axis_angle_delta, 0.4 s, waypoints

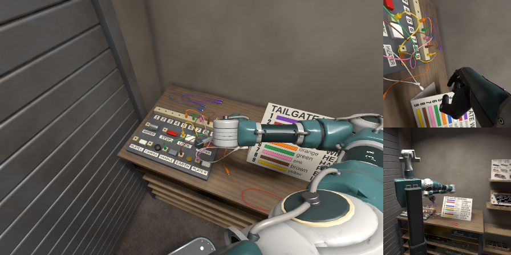R 382 -363 1065, -19 -54 -82, 94 -34 1, 12, tips 17 28 106, 18 66 108, 6 43 74, -10 40 66, -21 39 60. Base. Head -25 52. Camera 116 -41 1594, 56 -26 -79, -42 -91 -1

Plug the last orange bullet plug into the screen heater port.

position: 0.1 0.1 0.0; rotation: -0.44 0.89 0.10 0.2; index: 0.0 0.0 0.0; middle: 0.0 0.0 0.0; ring: 0.0 0.0 -0.1; little: 0.1 0.0 -0.1
base: -2.4 -1.4 -1.5
head: 0.1 0.0
